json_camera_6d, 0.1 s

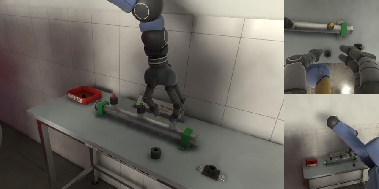R 79 64 712, 16 89 42, 84 10 -54, 43, tips 0 -33 177, 15 32 178, -15 32 178. Base. Camera 1293, 4 -92 -40
{"arm": {"position": [0.079, 0.064, 0.712], "rotation": [0.525, -0.438, 0.730, 0.836, 0.104, -0.538], "gripper": 0.043, "thumb": [0.000, -0.033, 0.177], "index": [0.015, 0.032, 0.178], "middle": [-0.015, 0.032, 0.178]}, "base": [0.000, 0.000, 0.000]}

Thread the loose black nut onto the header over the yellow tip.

{"arm": {"position": [0.059, 0.107, 0.696], "rotation": [0.532, -0.368, 0.762, 0.845, 0.172, -0.507], "gripper": 0.043, "thumb": [0.000, -0.033, 0.177], "index": [0.015, 0.032, 0.178], "middle": [-0.015, 0.033, 0.178]}, "base": [0.000, 0.000, 0.000]}
